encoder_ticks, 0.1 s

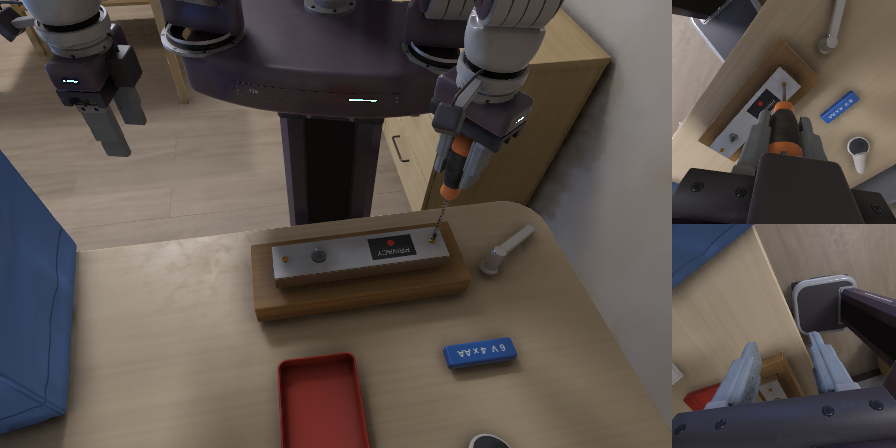R joints 12 -12 28 130 0 35 -104, 277 -237 247, -1 0 -100, -100 -3 1, 52. L joints 2 -10 28 131 0 31 135, 285 199 235, 0 0 -100, 69 73 0, 30. Torso joints 852. Base. Camera 694 69 621, -62 -4 -79, -9 100 2
2190,1907,2367,3525,2046,2447,861,52,2075,1938,2366,3534,2043,2403,3580,30,852,0,0,2048

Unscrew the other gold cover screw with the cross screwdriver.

2189,1907,2367,3525,2046,2447,861,52,2072,1941,2362,3531,2041,2410,3274,21,852,0,0,2048
